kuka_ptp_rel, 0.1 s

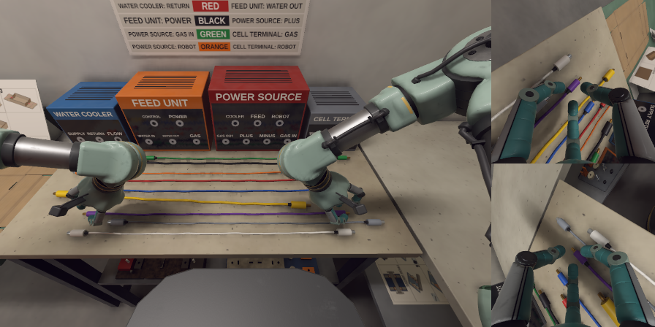R joints 112 20 -133 121 127 -110 36, 406 -261 65, 2 -65 -76, -3 76 -65, 29, tips 0 -23 147, 19 11 146, -19 11 146. L joints 106 49 -126 125 119 -129 29, 404 402 65, 3 65 -76, 2 76 65, 29, tips 0 22 147, 20 -12 147, -19 -11 146. Torso joints 340. Base. Head 0 45. Camera 108 1 527, 71 0 -71, 0 -100 0

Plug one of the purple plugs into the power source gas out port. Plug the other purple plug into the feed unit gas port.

R: PTP_REL {A1 -0.04, A2 -0.10, A3 -0.01, A4 -0.14, A5 0.11, A6 0.15, A7 0.10}
R: GRIP(29.0)
L: PTP_REL {A1 -0.09, A2 -0.07, A3 0.00, A4 -0.07, A5 -0.08, A6 0.08, A7 -0.02}
L: GRIP(29.2)
